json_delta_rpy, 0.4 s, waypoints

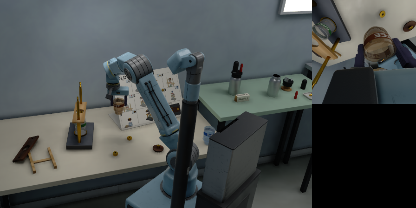R 566 -89 223, -1 -1 -100, -70 -71 1, 57. Base. Camera -628 1089 1159, 54 -69 -49, -76 -64 6

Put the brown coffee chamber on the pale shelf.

{"arm": {"position": {"x": 123.1, "y": 101.0, "z": 40.0}, "rotation": {"roll": 0.1, "pitch": -0.2, "yaw": 0.0}, "grip": 0.65}, "base": {"forward": -0.1, "left": -0.1, "turn_left": 0.0}}
